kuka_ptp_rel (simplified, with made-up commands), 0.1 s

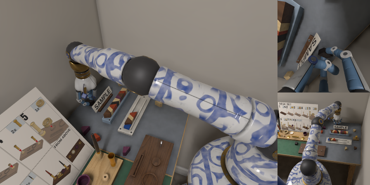R joints 12 72 -46 45 45 75 -29, 627 -294 31, 0 0 -100, 97 -24 0, 23, tips 0 28 102, 14 7 146, -14 7 147. Torso joints 581. Base. Camera 348 259 606, 8 -73 -67, -100 -9 -2

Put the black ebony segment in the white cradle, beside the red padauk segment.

PTP_REL {A1 -2.29, A2 -1.04, A3 0.14, A4 2.46, A5 -0.25, A6 -0.97, A7 0.75}
GRIP(9.0)
